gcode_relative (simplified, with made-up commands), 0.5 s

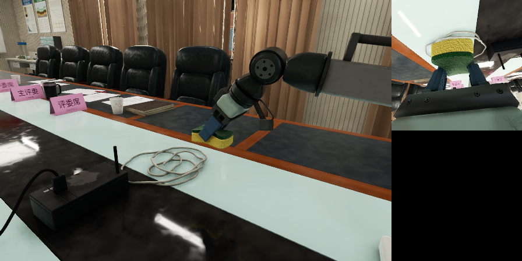R 555 660 155, 44 43 -79, -71 70 -2, 46. Camera -5 790 359, 93 -15 -33, -15 -99 1

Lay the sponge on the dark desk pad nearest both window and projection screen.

G91 G1 X43.5 Y-107.3 Z-13.3 A-0.3 B0.2 C-2.1 S44.8
